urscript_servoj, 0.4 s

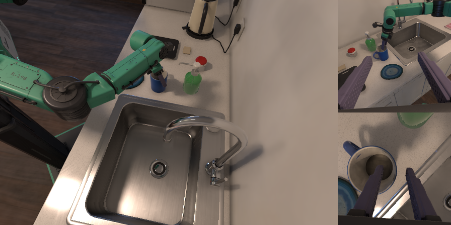R joints 69 57 -67 76 -110 73 25, 566 -297 999, 34 -5 -94, -13 -99 0, 39. L joints 39 46 5 116 -69 88 -24, 363 97 1321, 24 -89 -38, -97 -25 -2, 80. Torso joints 849. Camera 264 -718 1581, 34 39 -85, 82 -56 7
servoj([1.1971, 1.0005, -1.1774, 1.3249, -1.9263, 1.2749, 0.4334]) # right
rq_move(129) # right
servoj([0.6724, 0.8081, 0.0851, 2.0278, -1.2023, 1.5348, -0.4259]) # left
rq_move(0) # left
set_torso([0.849])

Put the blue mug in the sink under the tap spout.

servoj([1.1780, 0.9858, -1.1827, 1.3000, -1.9358, 1.2407, 0.4282]) # right
